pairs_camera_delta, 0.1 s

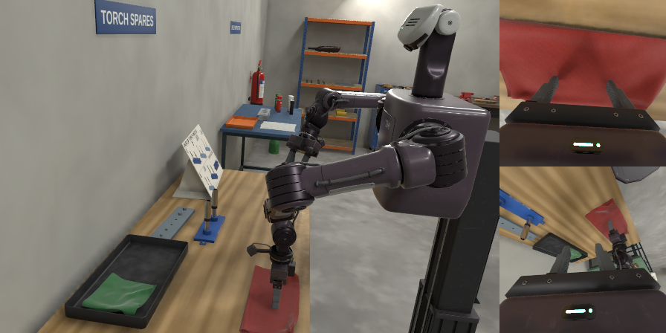R 150 13 1439, -42 90 -11, 73 27 -63, 46. L 81 385 1233, -7 95 31, 13 -30 94, 90. Base. Camera 775, 7 -95 -32

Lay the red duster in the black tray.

R: position x=+0 y=+0 z=+0 | L: position x=+0 y=+9 z=+3 rotation rx=+0.1 ry=-0.1 rz=+0.0 | base forward=+0 left=+0 turn_left=+0.0
